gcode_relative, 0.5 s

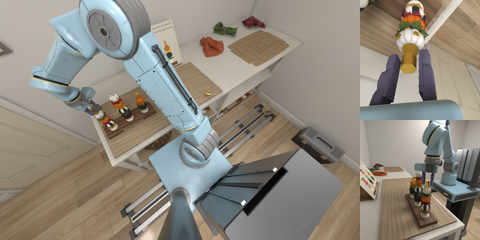R 459 309 229, 0 0 -100, -72 69 0, 27. Camera -8 148 702, 37 -27 -89, -58 -81 0

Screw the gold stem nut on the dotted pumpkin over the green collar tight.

G91 G1 X-2.3 Y-12.9 Z0.4 A-0.1 B0.0 C58.1 S27.4
